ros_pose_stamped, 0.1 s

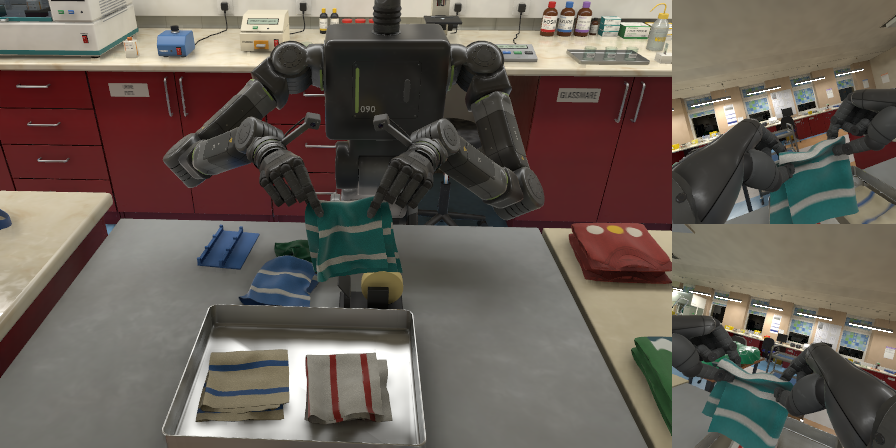R 589 -138 1072, 57 53 -63, 75 -1 67, 0, tips 15 39 123, 16 55 124, 6 45 63, -10 43 56, -22 42 51. L 589 -47 1071, 57 -53 -63, -74 0 -67, 0, tips 16 -38 124, 18 -55 125, 6 -45 63, -10 -43 56, -22 -41 51. Base. Camera 1390 -91 1520, -86 -2 -51, -2 100 0
right_pose: {position: {x: 0.5891, y: -0.1382, z: 1.0724}, orientation: {x: 0.568, y: 0.702, z: 0.424, w: 0.062}}
right_gripper: {position: 0.0000}
right_thumb: {thumb_x: 0.0154, thumb_y: 0.0390, thumb_z: 0.1233}
right_index: {index_x: 0.0163, index_y: 0.0548, index_z: 0.1243}
right_middle: {middle_x: 0.0064, middle_y: 0.0447, middle_z: 0.0629}
right_ring: {ring_x: -0.0101, ring_y: 0.0432, ring_z: 0.0559}
right_little: {little_x: -0.0220, little_y: 0.0416, little_z: 0.0507}
left_pose: {position: {x: 0.5893, y: -0.0467, z: 1.0708}, orientation: {x: -0.564, y: 0.705, z: -0.426, w: 0.061}}
left_gripper: {position: 0.0000}
left_thumb: {thumb_x: 0.0160, thumb_y: -0.0383, thumb_z: 0.1237}
left_index: {index_x: 0.0176, index_y: -0.0545, index_z: 0.1249}
left_middle: {middle_x: 0.0064, middle_y: -0.0449, middle_z: 0.0628}
left_ring: {ring_x: -0.0104, ring_y: -0.0426, ring_z: 0.0561}
left_little: {little_x: -0.0217, little_y: -0.0415, little_z: 0.0512}
base: {forward: 0.0000, left: 0.0000, turn_left: 0.000}

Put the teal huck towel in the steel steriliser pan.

right_pose: {position: {x: 0.6147, y: -0.1411, z: 1.0680}, orientation: {x: 0.568, y: 0.702, z: 0.425, w: 0.062}}
right_thumb: {thumb_x: 0.0166, thumb_y: 0.0527, thumb_z: 0.1181}
right_index: {index_x: 0.0184, index_y: 0.0418, index_z: 0.1191}
right_middle: {middle_x: 0.0063, middle_y: 0.0445, middle_z: 0.0636}
right_ring: {ring_x: -0.0102, ring_y: 0.0435, ring_z: 0.0557}
right_little: {little_x: -0.0215, little_y: 0.0412, little_z: 0.0513}
left_pose: {position: {x: 0.6149, y: -0.0495, z: 1.0675}, orientation: {x: -0.563, y: 0.705, z: -0.427, w: 0.061}}
left_thumb: {thumb_x: 0.0165, thumb_y: -0.0532, thumb_z: 0.1184}
left_index: {index_x: 0.0192, index_y: -0.0397, index_z: 0.1187}
left_middle: {middle_x: 0.0064, middle_y: -0.0449, middle_z: 0.0627}
left_ring: {ring_x: -0.0106, ring_y: -0.0423, ring_z: 0.0562}
left_little: {little_x: -0.0213, little_y: -0.0414, little_z: 0.0512}
